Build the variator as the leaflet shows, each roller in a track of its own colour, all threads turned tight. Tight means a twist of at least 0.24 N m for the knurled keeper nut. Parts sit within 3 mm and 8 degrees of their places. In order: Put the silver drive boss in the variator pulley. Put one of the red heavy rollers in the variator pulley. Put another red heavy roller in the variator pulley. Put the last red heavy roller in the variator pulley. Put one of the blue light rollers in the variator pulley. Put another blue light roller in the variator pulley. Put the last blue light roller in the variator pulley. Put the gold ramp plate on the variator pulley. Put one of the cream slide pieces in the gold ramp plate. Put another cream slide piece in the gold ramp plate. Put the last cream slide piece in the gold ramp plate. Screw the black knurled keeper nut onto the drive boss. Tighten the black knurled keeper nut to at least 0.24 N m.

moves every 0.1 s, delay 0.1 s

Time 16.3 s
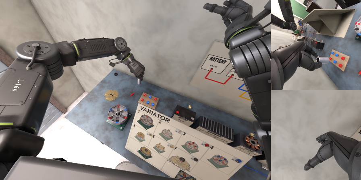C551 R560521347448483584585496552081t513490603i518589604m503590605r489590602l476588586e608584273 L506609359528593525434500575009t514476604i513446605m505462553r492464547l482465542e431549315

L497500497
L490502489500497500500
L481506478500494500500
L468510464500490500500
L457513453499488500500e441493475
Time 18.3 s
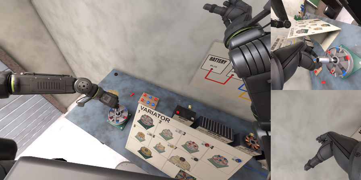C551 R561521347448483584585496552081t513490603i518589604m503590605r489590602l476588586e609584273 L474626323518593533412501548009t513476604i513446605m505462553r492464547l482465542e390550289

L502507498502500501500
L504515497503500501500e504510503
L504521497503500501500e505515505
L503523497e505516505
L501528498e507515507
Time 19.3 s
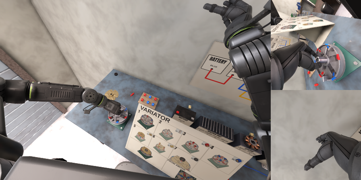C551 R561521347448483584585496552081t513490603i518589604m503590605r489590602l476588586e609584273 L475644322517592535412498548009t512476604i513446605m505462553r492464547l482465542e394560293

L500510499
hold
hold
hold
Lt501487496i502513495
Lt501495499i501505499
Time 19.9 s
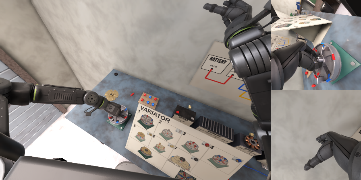C551 R561521347448483584585496552081t513490603i518589604m503590605r489590602l476588586e609584273 L475647322517592535412498548010t512476604i513446605m505462553r492464547l482465542e395561293

L500498499t500501500i500499500
Lt500501500i500499500
Lt499502500i500498500
L500497499t500502500i500498500
L501485499t500505500i500494500m500501504r500500501l500501503
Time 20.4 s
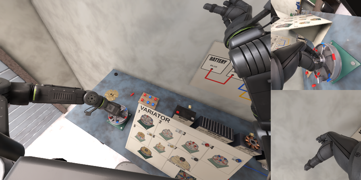C551 R561521347448483584585496552081t513490603i518589604m503590605r489590602l476588586e608584273 L474646322517592535412498548013t513479604i513443605m505462553r492464547l482465542e394561293

L504473501m500500505r500502505l500501502e497484500
L517469514m500500505r500501504l501502505e508484511
L532476528501499499500m500500505l500501502e525490525
L547491542m500500504r500500502l501502503
L556505550501498499500m500501504l501501502
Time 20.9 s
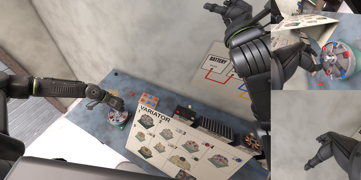C551 R561520347448483584585496552081t513490603i518589604m503590605r489590602l476588586e609584273 L482638330518592536412498547019t513483604i513438605m505463560r492466552l482467547e400557299

L560514554501498499500r500500502l501501502
L561518555502498498500r500500502e565530532
L561519554l500500501
L559520553502498498500r500500502
L552522547
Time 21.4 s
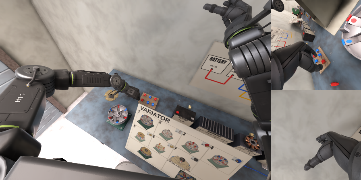C551 R561521347448483584585496552081t513490603i518589604m503590605r489590602l476588586e608584273 L505645352518591537411499546019t513483604i513438605m506464562r492466554l482468549e424568311

L542524539l500499501
L528522526502499499500
L516518515
L506512507
hold
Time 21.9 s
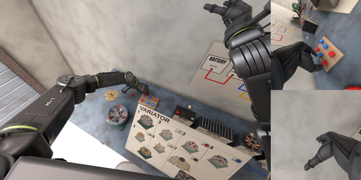C551 R560521346448483584585496552081t513490603i518589604m503590605r489590602l476588586e608584272 L516652363519591538411500545019t513483604i513438605m506464562r492466556l482467550e442579311

hold
hold
hold
L501510502501499499500t500497500i500503500
L502519505502499498500
L502522506t501491498i501509498m500500498r500500498l500500499
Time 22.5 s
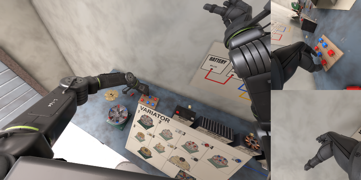C551 R561521347448483584585496552081t513490603i518589604m503590605r489590602l476588586e608584273 L517654364519590539410500544017t513482604i513439605m506464562r492466556l482467550e445582311

L501517505t500499500i500501500m500499500r500501500l500501500
L500510502t500494499i500506499m500500499r500500499l500500499
L500504500501500500500t499503501i499498501m500500501r500500501l500500501
Lt500497500i500504500l500499500
Lt500503501i500497501l500500501
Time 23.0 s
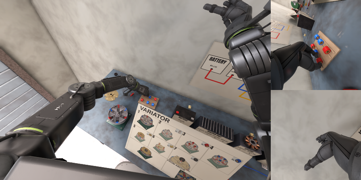C551 R560521347448483584585496552081t513490603i518589604m503590605r489590602l476588586e608584273 L517660366520590540410500544010t513477604i513444605m506464562r492466555l482467550e449586309

hold
hold
L499499499t500497500i500503500
L499500499500501500500t500494500i500506500
hold
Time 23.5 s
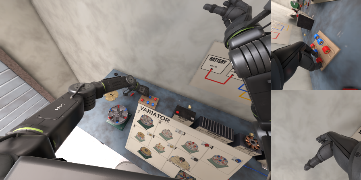C551 R561521347448483584585496552081t513490603i518589604m503590605r489590602l476588586e608584273 L517660366520589540410500544009t513476605i513445606m506464562r492466555l482467550e449586309

L500499499t499495500i500506500
Lt500495500i501506500
L499496499t500498499i500504499
L497486498500500501500t501493497i501507497m500500499r500500499l500500499e492488506
L495472495500501502500t501489496i502511495m500500497r500500497l501500498e480478511
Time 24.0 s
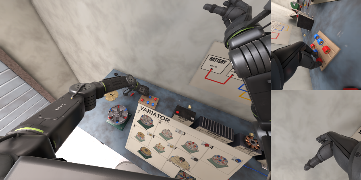C551 R561521347448483584585496552081t513490603i518589604m503590605r489590602l476588586e608584273 L517659366520590540411500545004t513473605i513449606m506464562r492466555l482467550e449585309

L487457488498504504500t501487496i502511496e467464514
L479446479496506506500i502511496m500500497l501500498e459454514
L470441471493509508500m500500497r500500498l501500498e456448510
L464442465491510509500r500500498e458448506
L458448460490512511500m500500497r500500498l500500498
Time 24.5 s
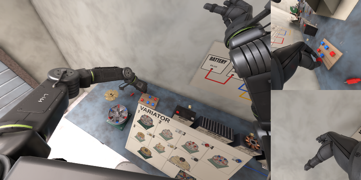C551 R561521346448483583585496552081t513490603i518589604m503590605r489590602l476588586e608584273 L510640359516593534415495552003t513472604i513450605m506463557r492466552l483467547e433567314

L453456456488514512500
L449469452487516513500t502488496m500500497r499500498l500500498
L445482449485517514500
L444493447484518514500e473486490
L443502447484518513500m500499499r500499498l500499499e476491490
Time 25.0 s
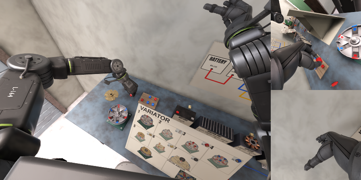C551 R561521347448483583585496552081t513490603i518589604m503590605r489590602l476588586e608584273 L490629340505598517428492569003t513472604i513450605m506463554r491466549l482467545e418556311

L444510447484518512500
L447516449484517511500
L455521457486514509500
L466524467489511507500m500500499r500499499l500499499
L478523479492507504500
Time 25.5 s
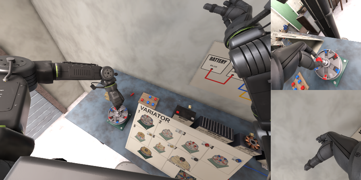C551 R561521347448483584585496552081t513490603i518589604m503590605r489590602l476588586e609584273 L471635322493600498445498583004t513472604i513450605m506462553r492465548l482466544e410556306

L488518488
L495511494498502501500
hold
L500502498
hold
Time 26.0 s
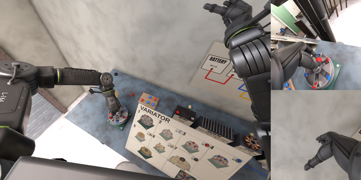C551 R561521347448483584585496552081t513490603i518589604m503590605r489590602l476588586e608584273 L468640319491599495448500585004t513472604i513450605m506462552r492465547l482465543e410559306

L500500499
hold
L500501499
L500507500499499500500
L500514500498497499500e507509503
L500518500e508511503
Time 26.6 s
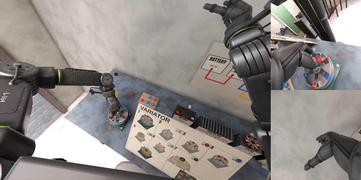C551 R561521347448483584585496552081t513490603i518589604m503590605r489590602l476588586e608584273 L468641319491599494448501585004t513472604i513450605m506462552r492465547l482465543e411560306

L500519500e507510502
L500516499
L500512499
hold
L500503499
